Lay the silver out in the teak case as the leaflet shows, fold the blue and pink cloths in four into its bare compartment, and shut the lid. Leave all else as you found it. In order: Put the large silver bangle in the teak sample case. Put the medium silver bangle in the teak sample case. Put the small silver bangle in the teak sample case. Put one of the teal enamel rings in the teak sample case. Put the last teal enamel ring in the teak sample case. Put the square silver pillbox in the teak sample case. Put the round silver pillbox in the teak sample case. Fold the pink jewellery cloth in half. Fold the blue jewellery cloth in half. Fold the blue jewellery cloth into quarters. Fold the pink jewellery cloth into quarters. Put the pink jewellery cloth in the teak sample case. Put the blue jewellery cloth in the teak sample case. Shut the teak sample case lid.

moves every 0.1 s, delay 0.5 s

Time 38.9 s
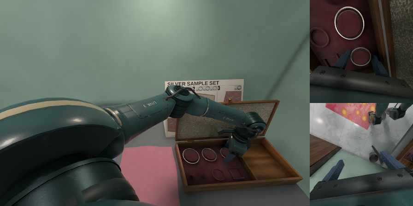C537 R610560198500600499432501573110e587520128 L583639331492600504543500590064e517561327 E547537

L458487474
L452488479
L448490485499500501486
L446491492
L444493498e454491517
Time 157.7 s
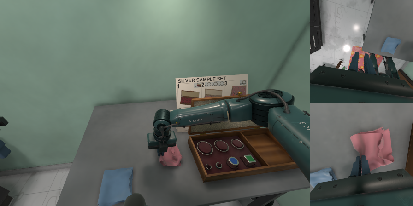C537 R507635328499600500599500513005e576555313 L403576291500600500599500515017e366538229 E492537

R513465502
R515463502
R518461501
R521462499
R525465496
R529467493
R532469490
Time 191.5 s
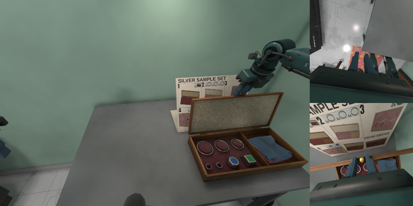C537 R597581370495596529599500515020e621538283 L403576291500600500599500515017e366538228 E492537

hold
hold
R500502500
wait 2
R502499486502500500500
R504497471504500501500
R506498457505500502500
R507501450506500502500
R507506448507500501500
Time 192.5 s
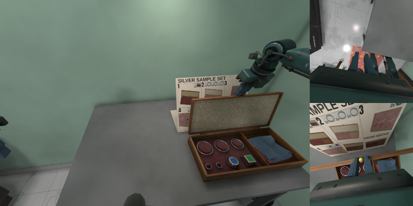C537 R597581370495596529599500514016e621538283 L403576291500600500599500515017e366538228 E492537

R507511448507500501500
R506517450507500502500
R506521451507500502500e503510433
R506526453507500502500e497509435
R506530457507500502500e492507437
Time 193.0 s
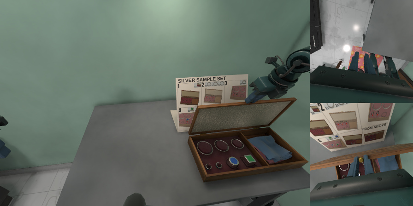C537 R600580349494591541599500514016e632542258 L403576291500600499599500515017e366538228 E492537

R505534461508500501500e487506443
R504537465508500501500e485504449
R503540469508499502500e484503456
R503542473508499502500e485504467
R501540478507500501500e488507477
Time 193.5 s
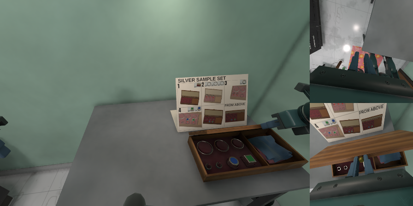C537 R604590326492585552599501514016e634546230 L403575291500600500599500515017e366538228 E492537

R501538483506500501500e491511485
R500530488504500501500
R499523492503500501500
R499520494502500501500
R499518495502500500519
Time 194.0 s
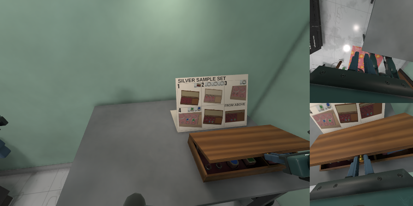C537 R606615309490575565599500514016e625550203 L403576291500600499599500515017e366538228 E492537

R499511496501500500500
hold
hold
hold
hold
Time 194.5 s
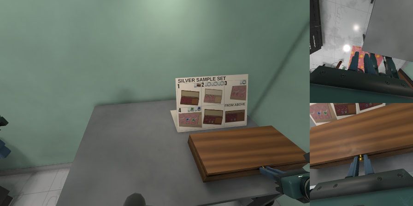C537 R607628306490570571599500514017e623557200 L403576291500600499599500515017e366538228 E492537

hold
R501491492
R503482483
R503475480
R503471482
R504465483
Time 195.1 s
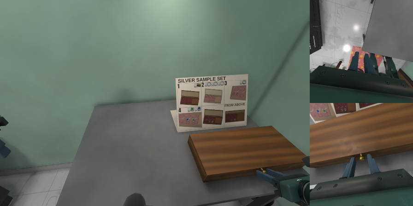C537 R607629305490570571599500514035e622557200 L403576291500600500599500515017e366538228 E492537

R504459485e490436498
R503463488500501500500e488441504
R504470492e485463496
R503477494e483492482
R501486496501500500500e487505482
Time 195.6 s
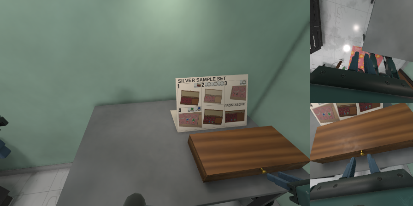C537 R608617297489570570599500515035e620535194 L403576291500600500599500515017e366538228 E492537

Re495504492
R500500501
hold
hold
hold
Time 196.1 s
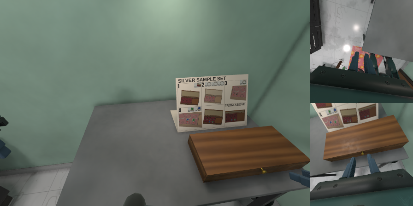C537 R609601291489570570599501515035e612520190 L403576291500600499599500515017e366538228 E492537

hold
hold
hold
hold
hold
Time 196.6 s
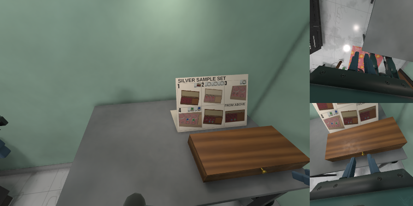C537 R609600291489570571599501515035e612520190 L403576291500600500599500515017e366538228 E492537

hold
hold
hold
hold
hold
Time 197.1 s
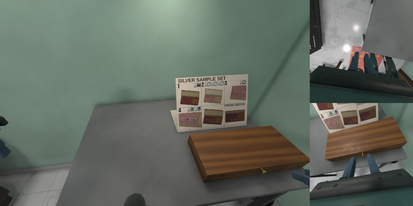C537 R609600291489570571599501515035e612520190 L403576291500600500599500515017e366538228 E492537

done
